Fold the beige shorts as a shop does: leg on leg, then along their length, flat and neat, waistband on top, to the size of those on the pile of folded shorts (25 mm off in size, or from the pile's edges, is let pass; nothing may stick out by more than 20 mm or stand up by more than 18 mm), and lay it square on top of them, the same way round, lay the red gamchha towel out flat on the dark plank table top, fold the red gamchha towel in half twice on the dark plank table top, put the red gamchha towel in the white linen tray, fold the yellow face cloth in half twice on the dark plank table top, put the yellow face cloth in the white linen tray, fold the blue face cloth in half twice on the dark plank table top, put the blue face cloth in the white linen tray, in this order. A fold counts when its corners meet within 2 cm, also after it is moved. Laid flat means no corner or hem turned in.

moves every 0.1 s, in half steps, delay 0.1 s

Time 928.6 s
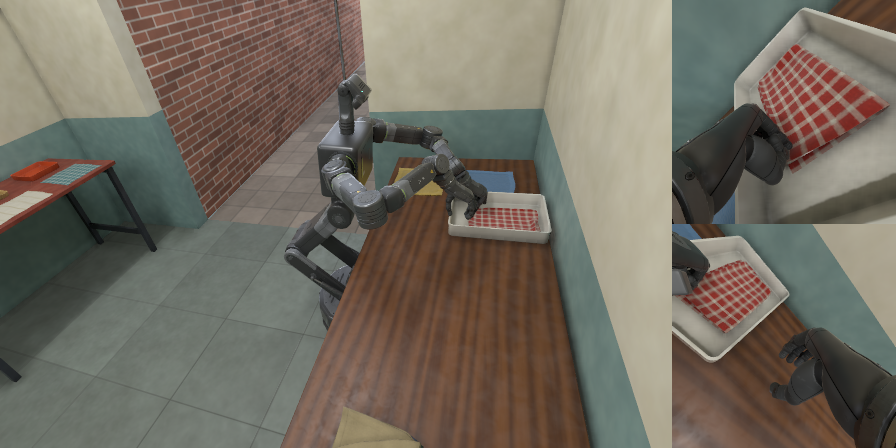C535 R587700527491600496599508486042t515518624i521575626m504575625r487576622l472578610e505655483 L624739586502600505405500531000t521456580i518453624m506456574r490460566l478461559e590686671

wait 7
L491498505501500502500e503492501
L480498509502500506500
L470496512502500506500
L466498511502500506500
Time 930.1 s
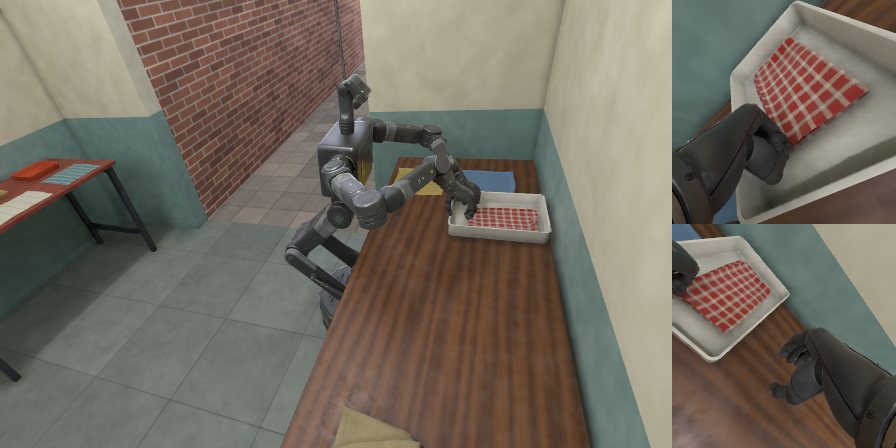C535 R587700527491600496599508486042t515518624i521575626m504575625r487576622l472578610e505655483 L616738589497600506405495531000t521456580i518453624m506456574r490460566l478461559e590686673

L497472503498500494500
L499466503497500490500
L501466502497500490500
L503472501497500490500
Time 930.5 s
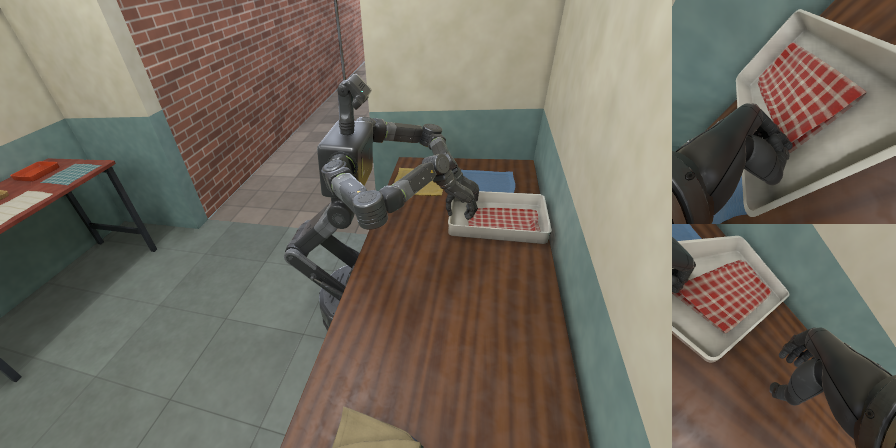C535 R587700527491600496599508486042t515518624i521575626m504575625r487576622l472578610e505655483 L615734589501600505405499531000t521456580i518453624m506456574r490460566l478461559e591685674

L506476500497500490500
L512476498497500490500
L518476496497500490500
L522478495498500492500e503484495
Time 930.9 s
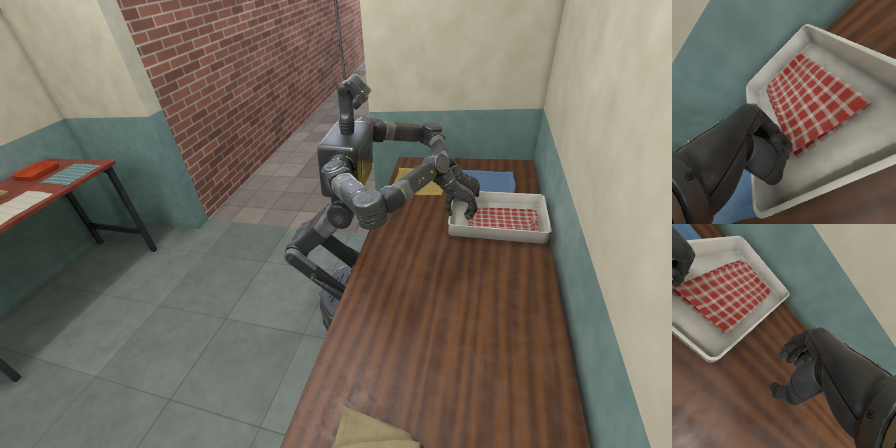C535 R587700527491600496599508486042t515518624i521575626m504575625r487576622l472578610e505655483 L617729589507600503405506531000t521456580i518453624m506456574r490460566l478461559e591683675

L525480494498500492500
L529482493497500490500
L533484492497500490500
L535486491497500490500
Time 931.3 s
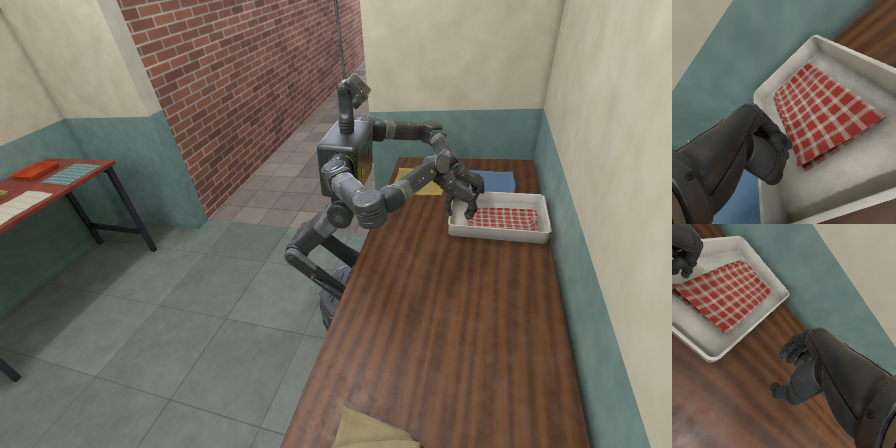C535 R587700527491600496599508486042t515518624i521575626m504575625r487576622l472578610e505655483 L622726587513599502405512530000t521456580i518453624m506456574r490460566l478461559e591681674

L531488492498500492500
L522492497498500494500
L512494498
hold
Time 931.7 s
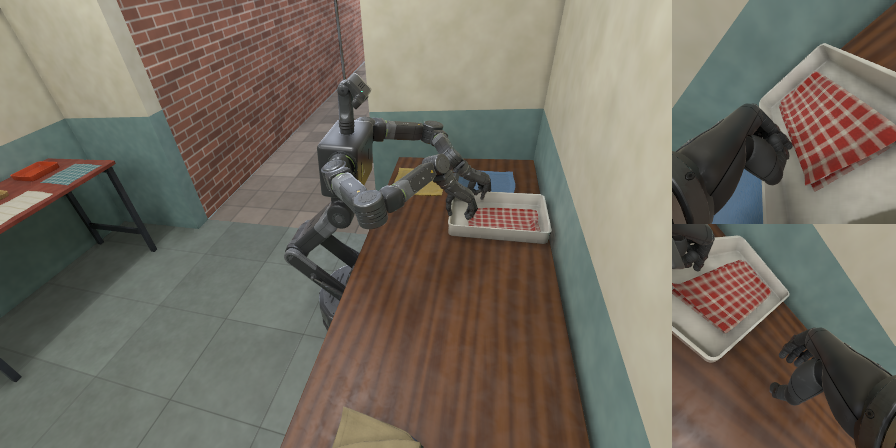C535 R587700527491600496599508486042t515518624i521575626m504575625r487576622l472578610e505655483 L629724585518598500406517530000t521456580i518453624m506456574r490460566l478461559e592680672

hold
hold
L513500494499500498500
L529500485498500494500
